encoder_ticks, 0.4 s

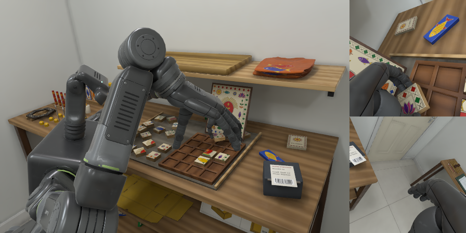R joints 140 47 -63 84 -94 115 -144, 490 -291 1174, 0 0 -100, 100 0 0, 96, tips 15 -12 123, 21 106 124, 4 106 125, -13 107 122, -28 104 102. L joints 127 59 -104 105 71 -71 60, 596 300 870, 1 -1 -100, -98 -18 -1, 44, tips 15 -17 124, 23 -76 125, 6 -76 125, -10 -43 56, -22 -42 51. Torso joints 124. Base. Camera 454 -778 1450, -4 91 -40, 100 1 -9
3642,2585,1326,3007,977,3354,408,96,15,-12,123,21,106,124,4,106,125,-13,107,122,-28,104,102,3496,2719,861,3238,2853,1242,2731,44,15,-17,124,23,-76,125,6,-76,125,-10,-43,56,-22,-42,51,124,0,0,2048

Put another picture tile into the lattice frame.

3645,2584,1327,3005,977,3356,408,96,15,-12,123,21,106,124,4,106,125,-13,107,122,-28,104,102,3479,2472,821,3015,2828,1029,3131,29,16,-28,122,23,-69,124,6,-70,124,-10,-43,56,-22,-42,50,123,0,0,2048
